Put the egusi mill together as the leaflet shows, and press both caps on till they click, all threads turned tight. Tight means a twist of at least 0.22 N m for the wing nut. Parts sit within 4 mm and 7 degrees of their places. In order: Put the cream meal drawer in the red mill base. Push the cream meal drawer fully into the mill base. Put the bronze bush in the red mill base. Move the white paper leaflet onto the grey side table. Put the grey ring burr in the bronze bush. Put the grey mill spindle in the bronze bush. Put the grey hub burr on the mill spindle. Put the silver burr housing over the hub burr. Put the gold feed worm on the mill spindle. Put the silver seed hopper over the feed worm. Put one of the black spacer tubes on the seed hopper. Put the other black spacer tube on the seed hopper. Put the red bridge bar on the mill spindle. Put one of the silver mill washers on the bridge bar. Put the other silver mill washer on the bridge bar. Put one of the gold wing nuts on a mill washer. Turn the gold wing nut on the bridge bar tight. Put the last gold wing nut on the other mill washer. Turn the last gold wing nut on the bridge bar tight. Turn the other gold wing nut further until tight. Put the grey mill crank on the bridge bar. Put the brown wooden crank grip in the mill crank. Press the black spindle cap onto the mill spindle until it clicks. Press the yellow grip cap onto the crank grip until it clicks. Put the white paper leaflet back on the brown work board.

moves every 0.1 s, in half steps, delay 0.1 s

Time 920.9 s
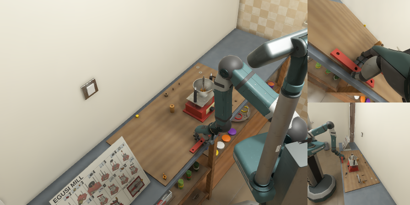C546 R533841501499600501428499569025t515525624i524564625m507565625e556701484

Rt501512498i499496499m499493498
Rt502520494i498492497m499490496
Rt502520494i499491497
Rt502520494i499489497m500489496
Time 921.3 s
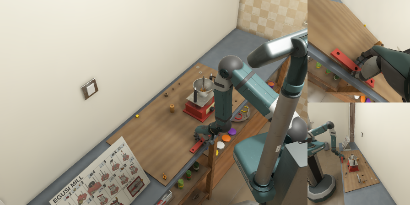C546 R533841501499600500428499569021t515528624i523564625m506564625e556701484

hold
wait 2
Rt503520494
hold
hold
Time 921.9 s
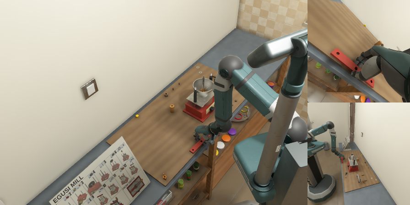C546 R533841501499600501428499570021t516528624i524563625m507563625e556701484

Rt502520494
Rt501520494
hold
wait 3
R496476494500498500500
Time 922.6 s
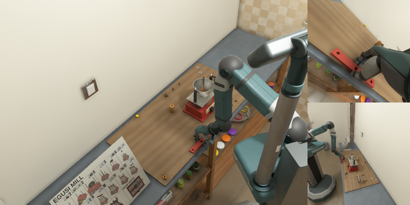C546 R533841501499600500428499570021t516528624i524563625m507563625e556701484

R488450486498494499500
R472422473500488500500
R459404457500484500500
R449392446500480500500
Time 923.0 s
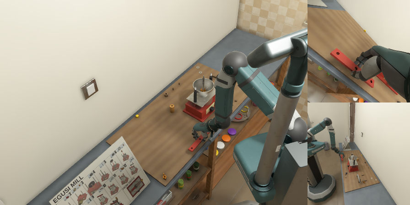C546 R527824494500600500422500563021t516528624i524563625m507563625e560687474

R445388440500478500500
R444386438500478500500
R444386438500478500500
R443386439500478500500
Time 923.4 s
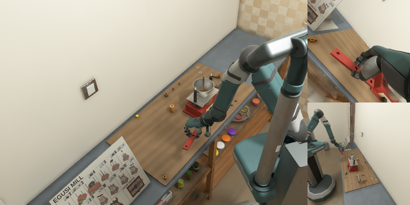C546 R517803484500600501414499551021t516528624i524563625m507563625e572669455

R441386439498480499500
R445392440497482501500
R451404447499484502500
R463426459500488500500
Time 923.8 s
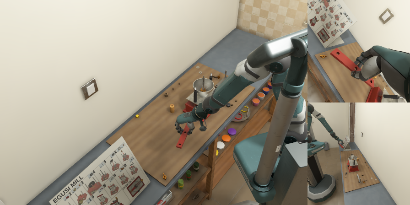C546 R505780471500600501407499537021t516528624i524563625m507563625e586661442

R473448471500492500500
R485474483500496500500
R494490493
R499498497
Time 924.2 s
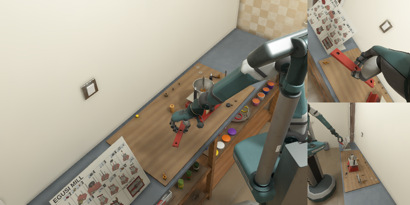C546 R503775468500600500406500535021t516528624i524563625m507563625e590660440

hold
hold
R500498500500500500500 B500500493
B500500481
B500500466
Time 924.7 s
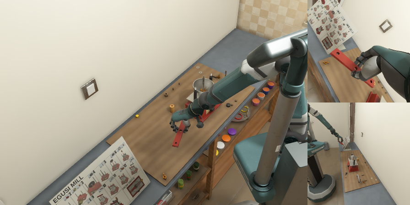C546 R504775471500600500407500537021t516528624i524563625m507563625e590660440

B500500454
R502498501 B500500443
R502498501 B500500434
B500500427
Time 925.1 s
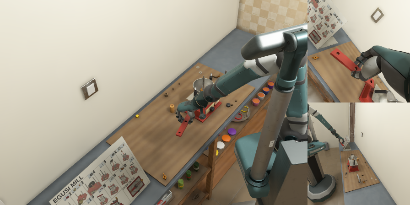C546 R516775490500600500415500553021t516528624i524563625m507563625e594660444

B500500424
R502498500 B500500423
B500500424
B500500428
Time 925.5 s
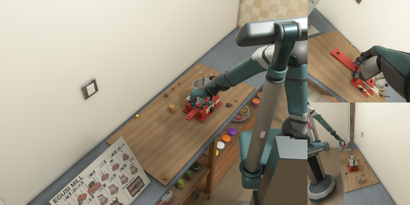C546 R534775510500600500430500571021t516528624i524563625m507563625e600660447

B500500434
B500500443
B500500454
R500498500 B500500466
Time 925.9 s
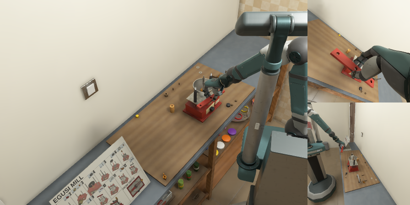C546 R550775521500600500442500581021t516528624i524563625m507563625e606660449

B500500480
R500498498 B502500493
R498498498 B509500500
B522500501
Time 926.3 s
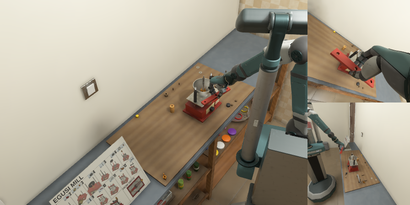C546 R553775524500600500444500583021t516528624i524563625m507563625e607660451

B536500501
B548500500
B557500500
B561500500
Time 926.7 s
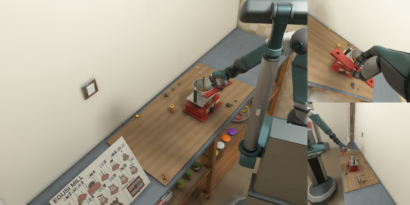C546 R560775541500600500444500583021t516528624i524563625m507563625e614660468

B562500501
B561500501
B556500500
B547500500
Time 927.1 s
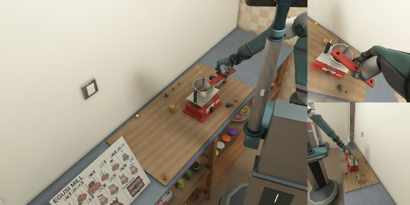C546 R570775565500600500443500582021t516528624i524563625m507563625e624660492

B534500500
B521500500
B508500502
B501500513
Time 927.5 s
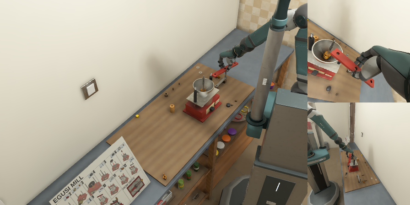C546 R573775574500600500443500582021t516528624i524563625m507563625e628660501

B498500528
B499500536
R500498500 B500500529
hold
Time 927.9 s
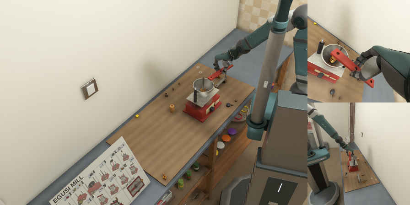C546 R564775568500600500437500577021t516528624i524563625m507563625e625660500

hold
R502498500
hold
hold
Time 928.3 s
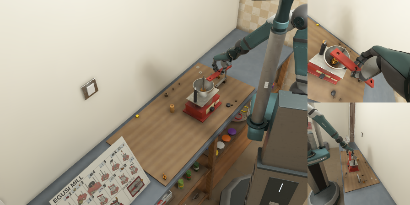C546 R564775568500600500436500577021t516528624i524563625m507563625e625660500

E501500
E512502
E537507
E572514
E603521
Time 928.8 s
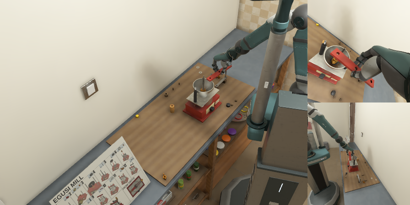C546 R564775568500600500436500577021t516528624i524563625m507563625e625660500

E624525
E628526
E615523
E585517
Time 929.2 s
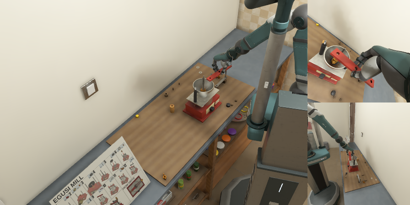C546 R564775568500600500436500577021t516528624i524563625m507563625e625660500

hold
hold
hold
hold
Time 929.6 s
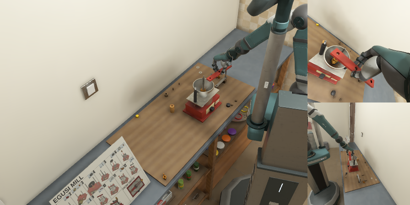C546 R564775568500600500436500577021t516528624i524563625m507563625e625660500

hold
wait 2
R488480498500498500500
R471464497500494500500
R443468495500488500500
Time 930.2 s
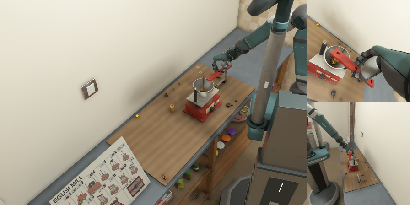C546 R563773568500600500436500576021t516528624i524563625m507563625e626660499

R418486493500484500500
R414502492502484501500
R427510492502486501500
R455518492
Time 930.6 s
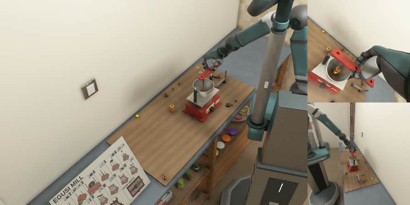C546 R547771567500600501428500569021t516528624i524563625m507563625e618662503

R480524496
R493518497
hold
hold
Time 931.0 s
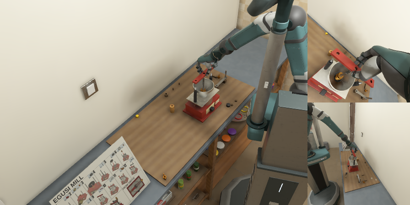C546 R543775566500600500426499567021t516528624i524563625m507563625e615663505

hold
R502498501500500500500
hold
hold
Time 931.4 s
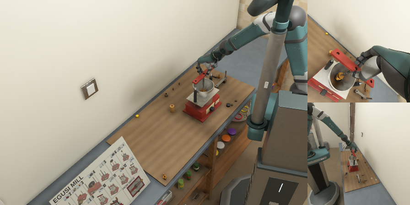C546 R543775566500600501426499567021t516528624i524563625m507563625e615663505

R501498498
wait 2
R500498500
R500502500
R500506500499502502500
R500508500
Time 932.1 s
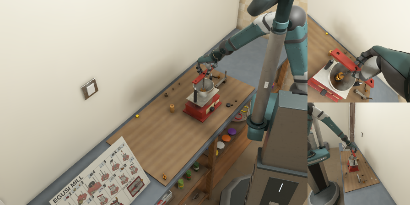C546 R543776566499600500426499568021t516528624i524563625m507563625e615664505

R500508500
R501510498
R501510498
R500508500
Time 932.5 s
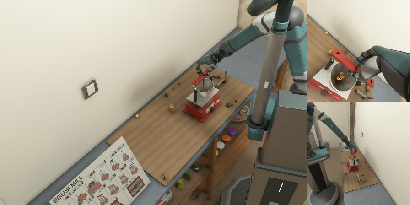C546 R543778566499600500427499568021t516528624i524563625m507563625e614664507

R500508500
R500508500
R501508498
R500508500
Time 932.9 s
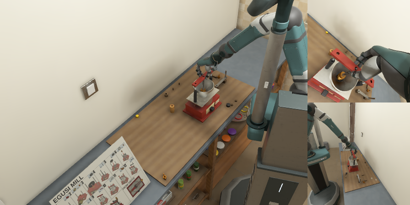C546 R543780566499600500427499568021t516528624i524563625m507563625e612665508

R502508501
R502508501
R501508498
R501508498
